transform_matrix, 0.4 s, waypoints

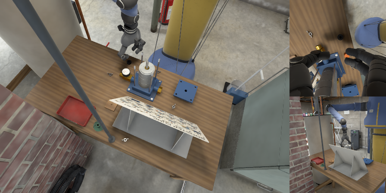R 595 -204 129, -1 0 -100, -92 40 1, 40, tips 0 -32 159, 15 30 160, -15 30 160. Base. Camera 1148 64 900, -40 -11 -91, -39 92 6
matrix: -0.397 -0.918 -0.007 0.595 -0.918 0.397 -0.001 -0.204 0.004 0.006 -1.000 0.129; gripper: 0.040; thumb: 0.000 -0.032 0.159; index: 0.015 0.030 0.160; middle: -0.015 0.030 0.160
base: 0.000 0.000 0.000

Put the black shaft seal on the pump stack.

matrix: -0.506 -0.862 -0.003 0.573 -0.862 0.506 -0.004 -0.236 0.005 0.001 -1.000 0.054; middle: -0.015 0.031 0.160
